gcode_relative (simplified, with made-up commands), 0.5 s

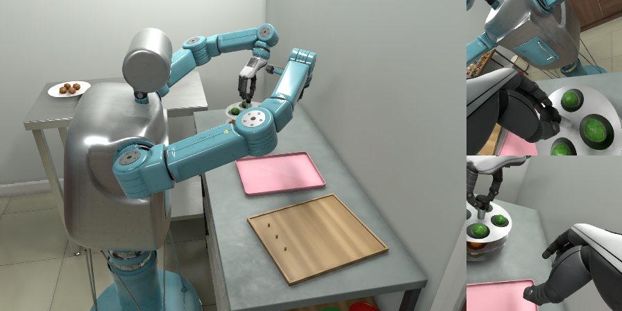R 581 88 232, -17 12 -98, 58 82 0, 37, tips 15 11 125, 15 82 125, 6 43 74. L 479 290 195, 0 0 -100, 71 70 0, 25, tips 14 -26 124, 21 -66 126, 4 -66 125. Base. Camera 211 -1045 793, 13 83 -54, 99 -16 -2

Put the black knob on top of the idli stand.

T1 G91 G1 X0.0 Y0.0 Z0.0 A0.0 B0.0 C0.0 S37.1
T2 G91 G1 X-0.7 Y-0.6 Z-2.4 A-0.1 B0.0 C13.1 S31.9
T2 M100 (thumb) -0.2 7.1 0.7
T2 M100 (index) 0.4 -7.8 0.9
T2 M100 (middle) -0.3 -6.2 1.2
